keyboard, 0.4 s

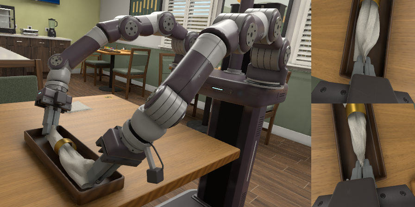R -287 301 676, 8 79 -60, -68 -40 -61, 7. L -99 302 469, -58 80 14, 69 39 61, 7. Base. Camera 332, 3 26 96, 99 -10 0

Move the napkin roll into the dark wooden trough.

R> a1 r3 z14 L> r3 z14
